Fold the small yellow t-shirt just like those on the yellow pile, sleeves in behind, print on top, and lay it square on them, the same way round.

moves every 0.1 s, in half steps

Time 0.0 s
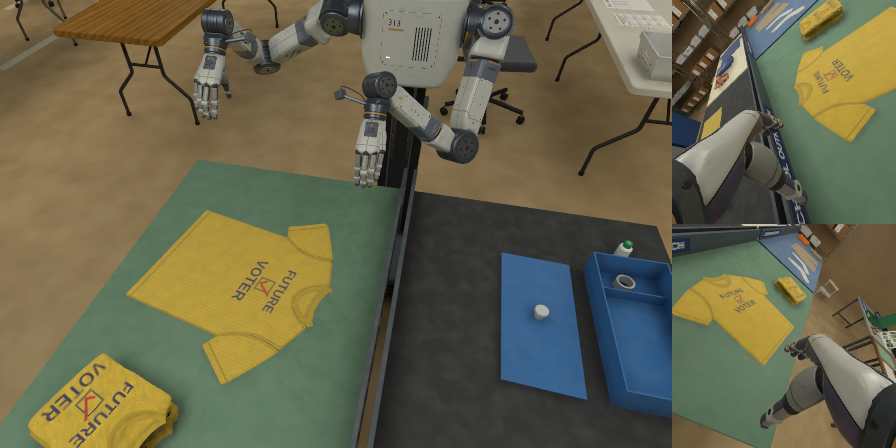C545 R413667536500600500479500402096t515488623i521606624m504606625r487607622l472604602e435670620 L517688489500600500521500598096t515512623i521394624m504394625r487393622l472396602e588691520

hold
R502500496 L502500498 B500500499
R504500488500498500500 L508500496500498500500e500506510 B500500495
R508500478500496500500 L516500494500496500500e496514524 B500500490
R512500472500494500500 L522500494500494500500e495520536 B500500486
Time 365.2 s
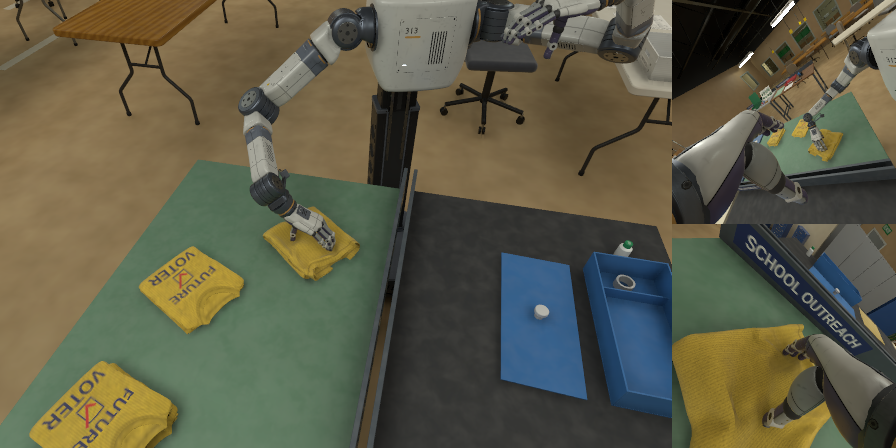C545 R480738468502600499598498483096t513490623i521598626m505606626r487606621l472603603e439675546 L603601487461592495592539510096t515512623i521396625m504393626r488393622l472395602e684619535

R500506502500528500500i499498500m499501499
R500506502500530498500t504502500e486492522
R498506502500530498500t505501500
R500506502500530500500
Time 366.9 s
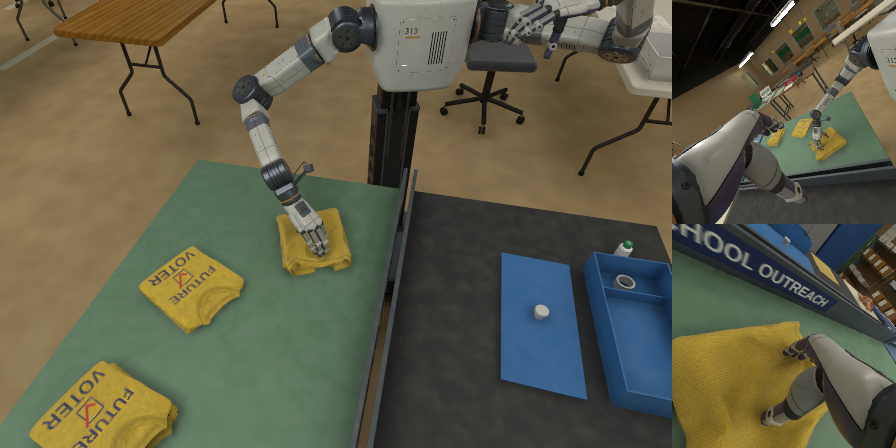C545 R480738468502600498574498433096t516491623i520598627m504606625r487606621l472603603e433671558 L603601487461592495592539510096t515512623i521396625m504393626r488393622l472395602e684619535

hold
Ri501500500
hold
Ri501499501
Ri500498501
Rt502501500
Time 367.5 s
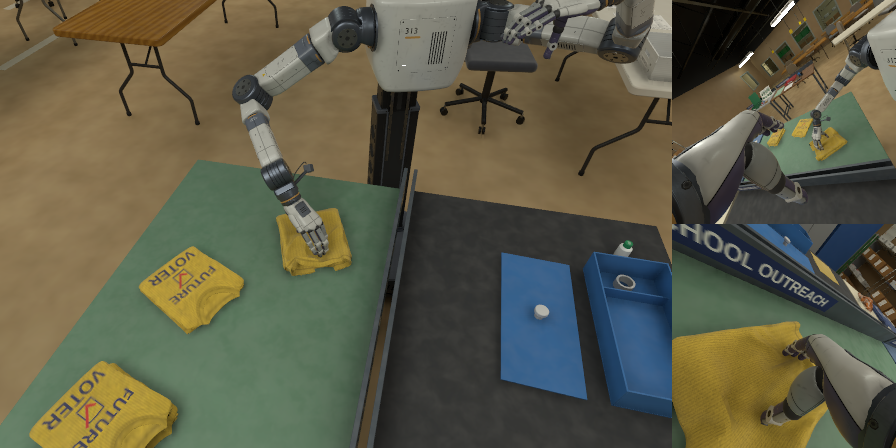C545 R480738468501600498574498433095t516491623i521597627m504606625r487606621l472603603e433671558 L603601487461592495592539510096t515512623i521396625m504393626r488393622l472395602e684619535

hold
Ri500499500
Ri500500499
hold
Ri500501500
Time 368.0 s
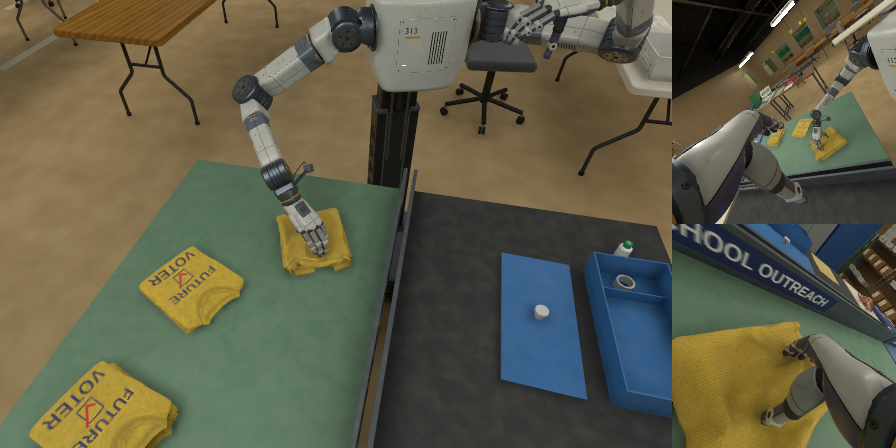C545 R480738468502600498574498433095t516491623i521597626m504606625r487606621l472603603e433671558 L603601487461592495592539510096t515512623i521396625m504393626r488393622l472395602e684619535

Ri500499501
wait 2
Rt502501500
Ri499500500
Ri500501499
Ri500501499
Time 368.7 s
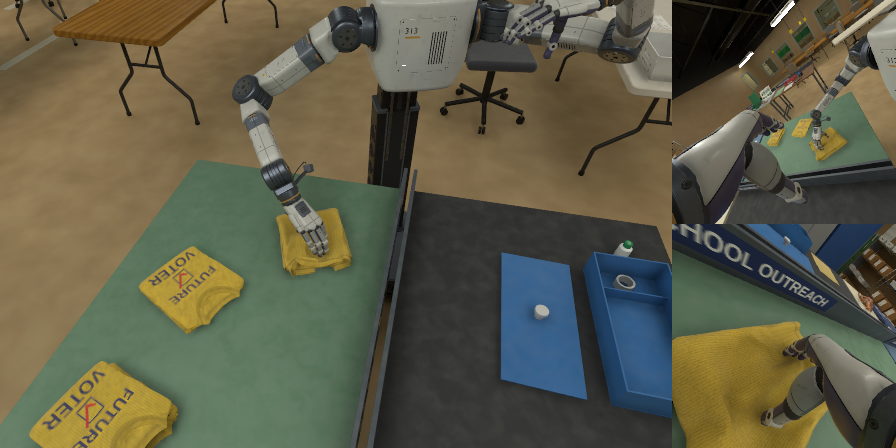C545 R480738468502600498574498433096t516491623i521597626m504606625r487606621l472603603e433671558 L603601487461592495592539510096t515512623i521396625m504393626r488393622l472395602e684619535

R502504502500502500500i500502499
R502504502500506500500i500501500
R502506502500510498500i500500501
R502506502500516498500i500499500
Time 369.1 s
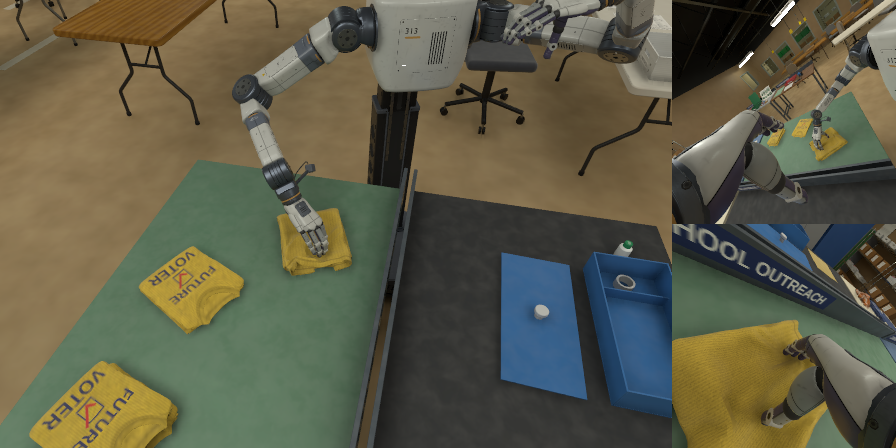C545 R480738468501600498571498429096t515491623i521599626m504606625r487606621l472603603e433671558 L603601487461592495592539510096t515512623i521396625m504393626r488393622l472395602e684619535

R502504502500522500500i500498500
R502504502500526500500
R502504502498528498500
R504506504500532498500
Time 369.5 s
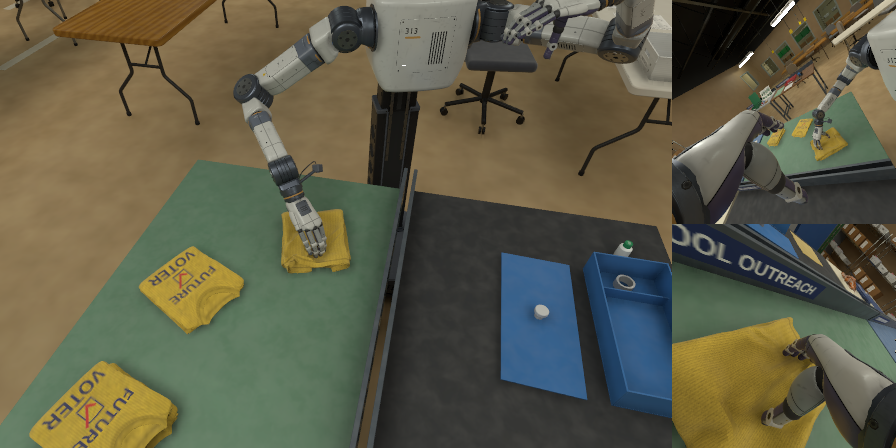C545 R481738468501600498557498418095t515491623i521597626m504606625r487606621l472603603e433672561 L603601487461592495592539510096t515512623i521396625m504393626r488393622l472395602e684619535

R504506506500534500500t503501500
R504504506500534500500i500499500
R504504504498534498500
R504506502498536500500t503500500i500498501
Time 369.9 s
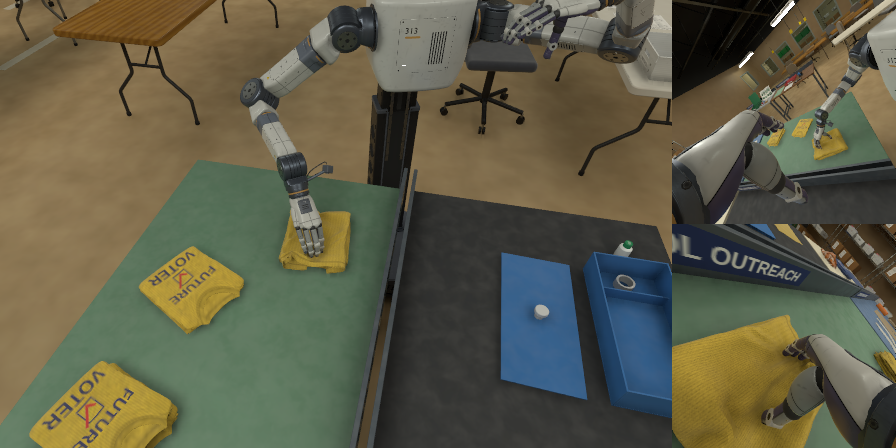C545 R481738469501600498536498407094t515492622i521596626m504606625r487606621l472603603e437678566 L603601487461592495592539510096t515512623i521396625m504393626r488393622l472395602e684619535

R504504504500536500500i499497501
R504504504500534500500i499498501
R504504504498536500500
R504504504498536500500
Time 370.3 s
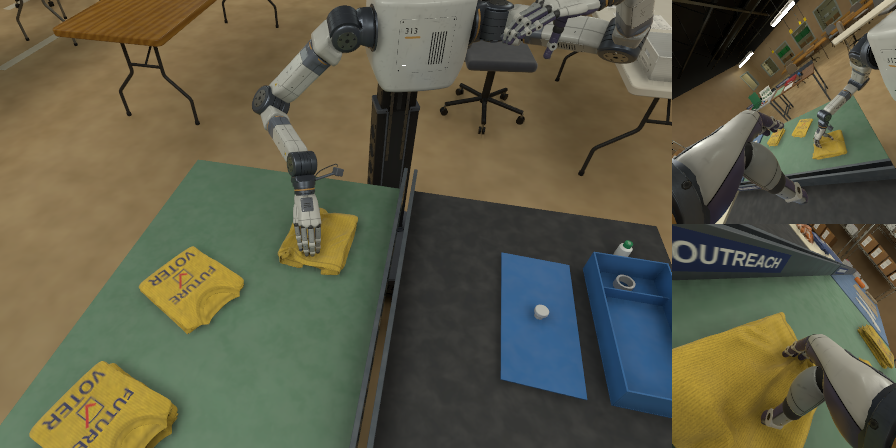C545 R482738470500600498512498401094t516491622i520595627m504606625r487606621l472603603e444686570 L603601487461592495592539510096t515512623i521396625m504393626r488393622l472395602e684619535

R506504504500536500500i500500499
R506504504500534500500i501501499
R506504504498534500500i501502499
R506504504498534500500i501504500
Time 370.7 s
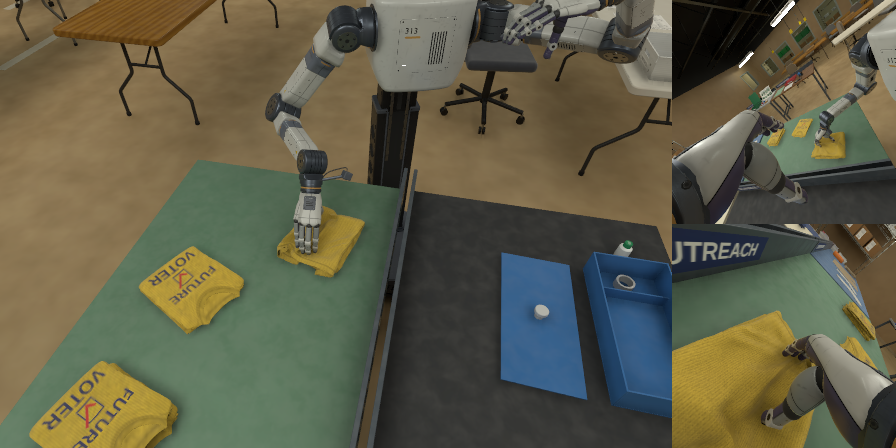C545 R483738471500600498489498401095t516491622i521596626m504606625r487606621l472603603e453694573 L603601487462592495592539510096t515512623i521396625m504393626r488393622l472395602e684619535

R508504504500536500500i500507499
R508504504500536500500i500508498
R508504504500534500500i500506498
R508504504498534500500t503500500i500504499
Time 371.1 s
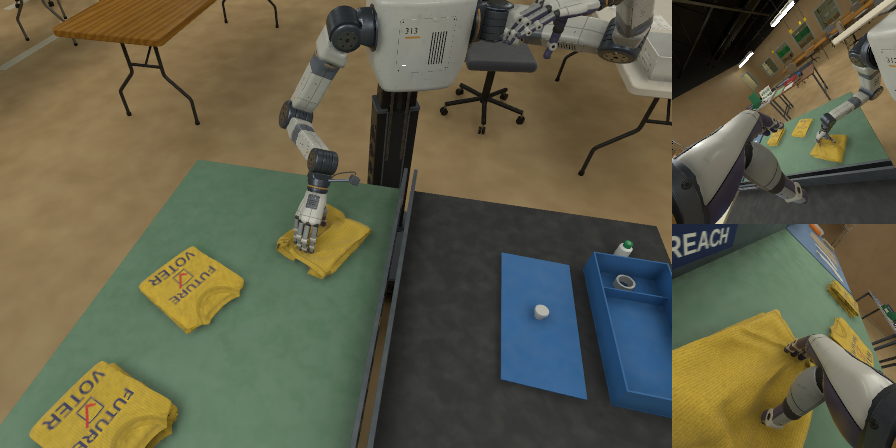C545 R484738472500600499466499406096t516491622i521605624m504606625r487607621l472603603e463700573 L603601487462592495592539510096t515512623i521396625m504393626r488393622l472395602e684619535

R508504504498536502500
R510504504500536502500
R510504504500534500500
R510504504500534500500
